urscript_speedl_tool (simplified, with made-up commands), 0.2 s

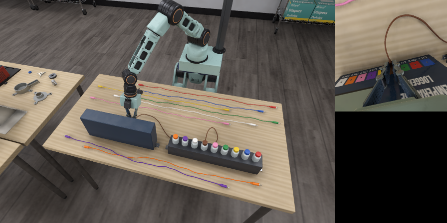R -225 876 677, -8 96 -28, 97 0 -26, 11. Base. Camera 936, -2 75 66, 100 3 0

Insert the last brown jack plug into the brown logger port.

speedl(in_tool([-0.043, 0.002, 0.013, 0.00, 0.00, 0.00]), a=5)
rq_move(255)
set_base([0.000, 0.000, 0.00])
